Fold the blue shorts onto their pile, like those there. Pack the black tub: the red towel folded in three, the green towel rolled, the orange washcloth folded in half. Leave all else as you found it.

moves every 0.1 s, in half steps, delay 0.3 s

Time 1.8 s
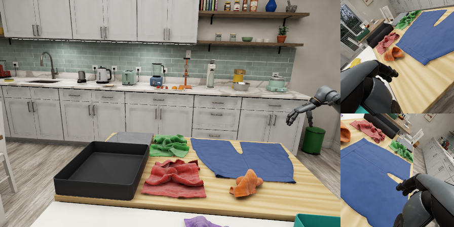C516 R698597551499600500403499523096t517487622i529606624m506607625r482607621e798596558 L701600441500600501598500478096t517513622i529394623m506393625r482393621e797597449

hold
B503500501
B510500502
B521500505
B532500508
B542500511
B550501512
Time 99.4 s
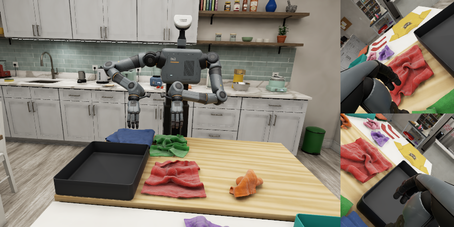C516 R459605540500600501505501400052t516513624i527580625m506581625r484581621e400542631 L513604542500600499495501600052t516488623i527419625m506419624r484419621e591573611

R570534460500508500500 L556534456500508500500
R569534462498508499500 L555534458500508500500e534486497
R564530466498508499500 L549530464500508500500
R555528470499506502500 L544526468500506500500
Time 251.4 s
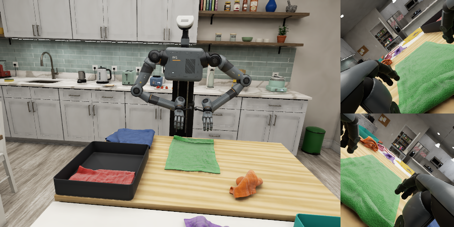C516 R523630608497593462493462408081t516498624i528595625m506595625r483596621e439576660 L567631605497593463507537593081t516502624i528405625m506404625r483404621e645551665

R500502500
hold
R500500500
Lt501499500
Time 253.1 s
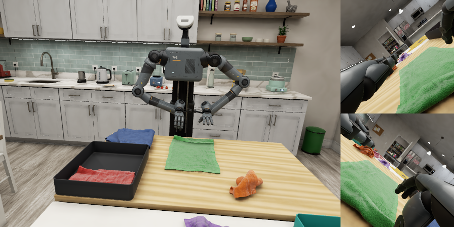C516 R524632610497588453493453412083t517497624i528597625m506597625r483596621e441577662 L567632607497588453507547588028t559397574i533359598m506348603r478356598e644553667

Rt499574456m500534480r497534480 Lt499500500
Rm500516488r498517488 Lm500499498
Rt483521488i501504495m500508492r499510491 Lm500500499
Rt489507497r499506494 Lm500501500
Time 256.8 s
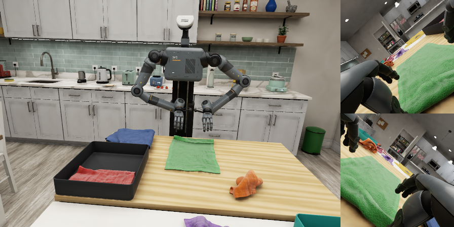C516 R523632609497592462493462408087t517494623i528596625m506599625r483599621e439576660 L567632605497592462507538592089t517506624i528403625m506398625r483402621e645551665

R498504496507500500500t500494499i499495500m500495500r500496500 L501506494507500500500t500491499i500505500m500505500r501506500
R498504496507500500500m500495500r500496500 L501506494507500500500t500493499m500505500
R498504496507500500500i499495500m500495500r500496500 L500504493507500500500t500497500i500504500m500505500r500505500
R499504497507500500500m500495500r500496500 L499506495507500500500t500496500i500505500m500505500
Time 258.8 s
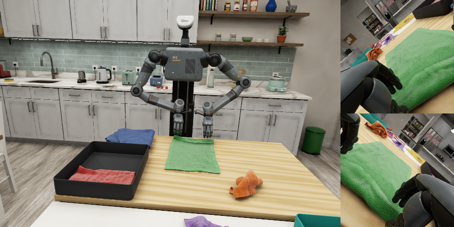C516 R522640606498598482493482402035t517520624i526570625m506571625r485570621e439576659 L567641599498598482507518598032t517479624i526431625m506430625r485430621e643554659

Rt500503500i500500501m500499500 Li500498500
Rt500504499i500498500m500499500
Rt500499500i500501500 Lm500499500
R502506501 L502506501
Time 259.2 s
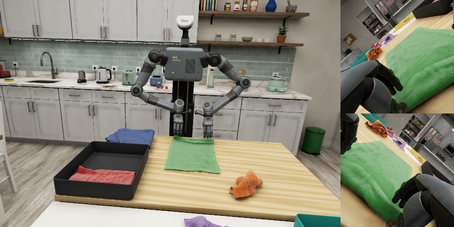C516 R522640606498599483493483402031t517523624i526569624m506570624r485569621e439576659 L567641599499598483508517598024t517473623i525434624m506432624r485430621e643554659

R502514501 L502514501
R501518503e505500496 L499518502
R499516502498500499500e503500495 L499516502
R500516500 L500516500
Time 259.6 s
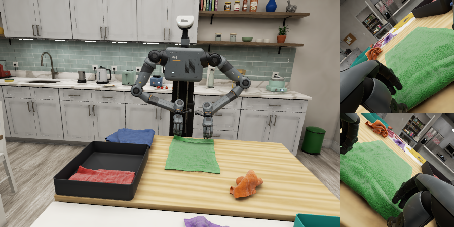C516 R522641606498599483493483402028t517525623i526569625m506569624r485569621e440576659 L567643599499598483508517598029t517476624i526431625m506431624r485430621e643555659

R500516500 L500516500
hold
hold
R500500500
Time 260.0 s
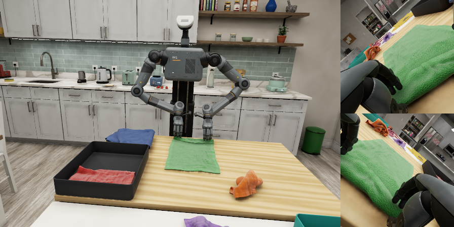C516 R523645607499598482493482402028t517525623i526569625m506569624r485569621e440577659 L567646600499598483508517598029t517476624i526431625m506431624r485430621e641556659

hold
L500502500
R500502500
R500504500 L500504500
R500504500 L500504500
R500506500 L500504500
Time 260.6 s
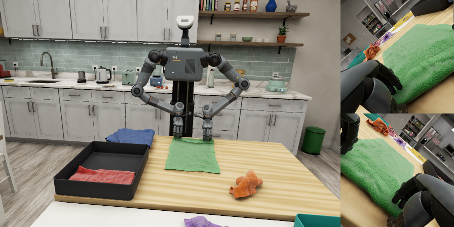C516 R522645607499598482493482402028t517525623i526569625m506569624r485569621e440577659 L567647600499599483508517598029t517476624i526431625m506431624r485430621e641557659

R500506500 L501504498
R500504500t500501500i500498500m500499500r500498500 L499504497t500498500i500502500m500502500r500502500
R501504498t500503500r501494500 L499504497t500494499i500503500m500501500r501506500
R499506497t500501500r500499500 L500504500t501488497i500506498m500503499
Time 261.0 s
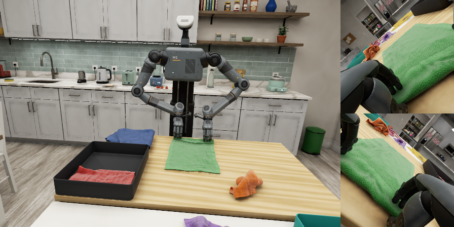C516 R522647607499598482493482402028t517525623i526569625m506569624r485569621e441577659 L567648600499599483507517598029t517476624i526431625m506431624r485430621e641557659

Rt500504500i500498500m500499500r500496500 L500504500t501486496i499507498m500504499r500505500
R498504499t501509498i500494499m500497499r500497500 L500506500t500492498i500504499m500503499
Rt501513497i499492498m500496499r500496500 Lt500499500m500501500
Rt499496501i500502500m500501501r500504500 L501504498t500503501i500499500r500501500
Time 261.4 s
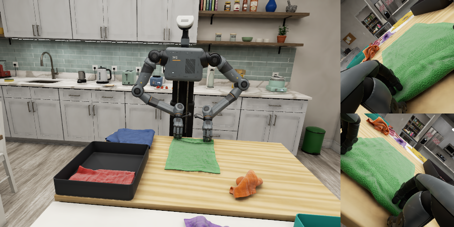C516 R523647606499598482493482402025t517526623i525567625m506568624r486566621e441577659 L567648599499598483507517598017t518468622i525435624m506433624r486436621e640558659

R500504500t499492502 Lt500504502i500499501r500502500
Ri501506501m500503501 Lt499504502i500498501
Rt500494501i500504501m500503501 Lt499504501
Rt500497501i500500501m500500501r500498500 Lm500500501
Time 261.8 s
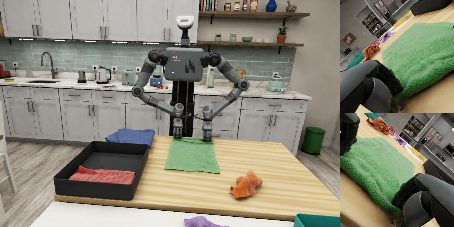C516 R522648606499598482493482402016t517532622i525564624m506565624r486565621e441577659 L567649599499598483507517598012t518465621i525438623m506435624r486438621e640558659

Rt500501500i500499500m500499500r501494500 L501506498r500499500
Rt501506499i500496499m500497499 Lt499504502i500499501m500501501r500497500
R499506497t501512497i499493498m500495498 L501504498t500501500m500499500r500501500
R499504497t501515495i499491497m500494498 Lt500495499i500503499m500501499
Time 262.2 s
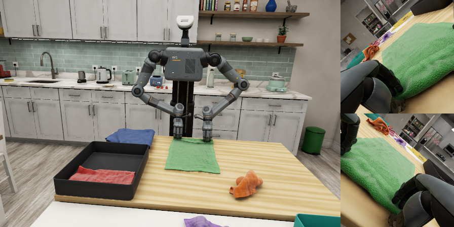C516 R523647606499598482493482402021t517530623i525567625m506567625r486565621e441577659 L567649599499598482507518598014t517467622i525437624m506435624r486439621e640558659

Ri499492498r500499500 Lt501490497i500506498m500503499r500503500
R500504500t501506498r500498500 Lt501492499i500504499
Rt500503500i500497500 Lt500496499
Rt500502500m500498500 Lt500499500i500501500r500501500
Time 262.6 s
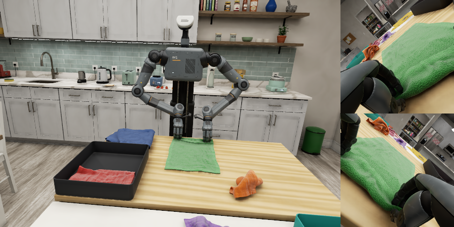C516 R523648606499598482493482402004t518542620i525561623m506563623r486562621e441577659 L567649599499598483507517598010t517463622i525439623m506436623r486440621e640558659

Rt499500501i500499500r500499500 L502504501502500501500t500501500m500501500r500502500
R498506499i500498499r500498500
Ri500498500m500497500 L500504500t500497500i500502500m500502500
R498504499t500503499i500497500 L500506500t500494498i500504499
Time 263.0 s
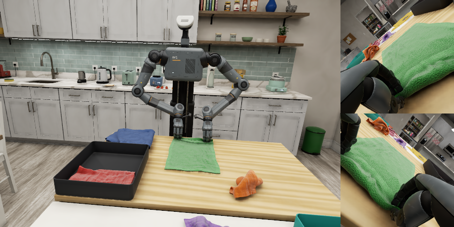C516 R523648606499598482493482402005t518540621i525561624m506563624r486560621e441577659 L567649599499598483507517598008t518462622i525439624m506437624r486441621e640558659

R498504499t501510496i500494498m500496499r500498499 L500506500500500500500t501489496i499507498m500504499
Rt501511496i499493498m500495499 L501504498t501488496i499507498m500505499r500501500
R499506497
Rr500499500 Li499507498
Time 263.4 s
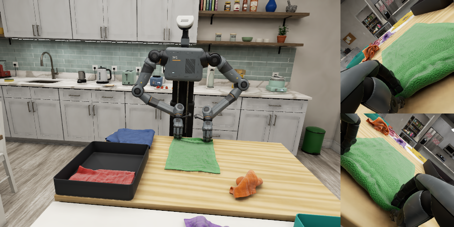C516 R523648606499598482493482402004t518540621i525559624m506561624r486559621e441577658 L567649598498598482507518598005t518460621i525440624m506438624r486442621e640558659

R498504499t500511496m500495498r500499500 Lt500489496i499508498m500504499r500501500
Rr500499500 L501506498r500502500
R499506497i499493498
Rr500499500 L501504498t501488496i499508497m500504499r500502500
R498504496
hold
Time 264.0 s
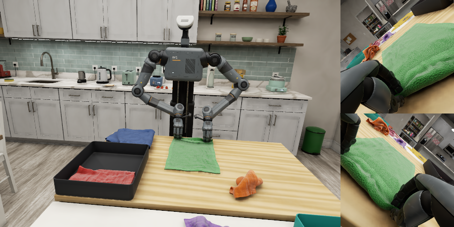C516 R523648605499598482493482402002t518541621i525559624m506560624r487557621e441577658 L567649598498598482507518598003t518460622i525441624m506440624r487443621e640558659

Li499509497m500504498
Lr500501500
Lt501488495
Lm500504499
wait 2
R499496497504502500500 L501498498505500499500
R498488496509502501500 L502488497510500499500
R498480492512500500500t501512496 L501480494512500500500
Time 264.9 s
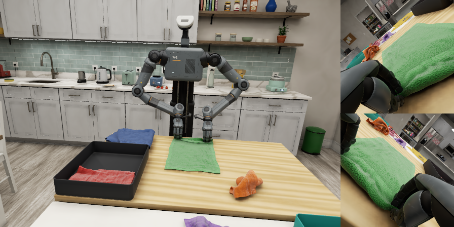C516 R523648605499598482493482402002t518541622i525559624m506560624r487556621e441577658 L567649598498598482507518598002t518459622i525441624m506441624r487444621e640558659

R499474490513500498500m500496499r500499500 L500474493513500498500r500501500
R500472488514500499500 L501474491515498497500
R498476487514500499500i499492497m500495499 L500476488515498497500
R498480483514500499500t501512495r500499500 L499480486514500499500
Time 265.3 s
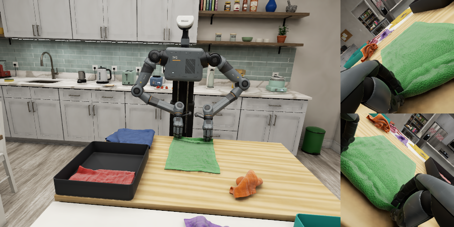C516 R522644604499599490492490401002t518541622i525559624m506559624r487556621e440576658 L567645597499600490508510599001t518459622i525441624m506442624r487445621e642556657

R499482481514500499500i499491497 L498482483514500499500
R500484479514500499500 L499484481514500499500
R500486479515500497500t501513495 L499486481514500499500t501487495m500503499
R497490477516500500500e501494475 L499490481515500497500
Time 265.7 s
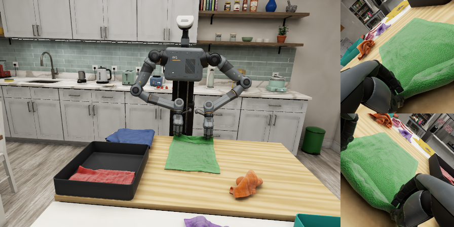C516 R522639601500600501492501400002t518541622i525559624m506558624r487555621e439575655 L567641595500600501507499600001t518459622i525442624m506442624r487445621e643553653

R497494477516500500500m500495498e503494474 L498494480515500497500
R497496473514500499500e504494477 L497496477514500499500
R497496473514500499500e506496478 L498494476514500499500i499509497
R498496476513500498500e506496478 L500494477514500499500
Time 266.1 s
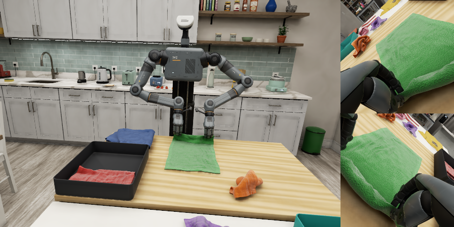C516 R522637597500599512492512401002t518541622i525559624m506558624r487554621e440574651 L567638591501599512507488599001t518459622i525442624m506442624r487445621e643552647

R499496478510500499500 L499496481513500498500
R498496483507500500500 L499498486508500498500m500503499
R498496487507500500500 L499498490505500499500
L499498495
